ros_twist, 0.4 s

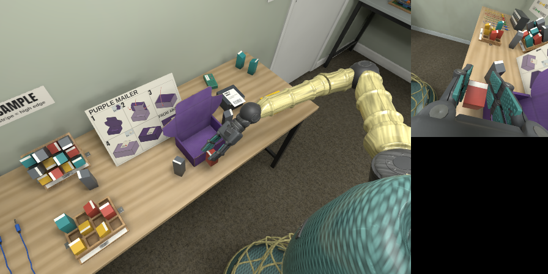R 596 -138 179, 26 76 -59, 95 -32 0, 39. Base. Camera 332 303 1053, 31 -47 -83, -80 -60 4

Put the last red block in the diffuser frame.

twist: {linear: {x: 0.075, y: 0.221, z: 0.040}, angular: {x: 0.00, y: 0.00, z: 0.03}}
gripper: {position: 0.030}
cmd_vel: {linear: {x: 0.000, y: 0.000}, angular: {z: 0.000}}
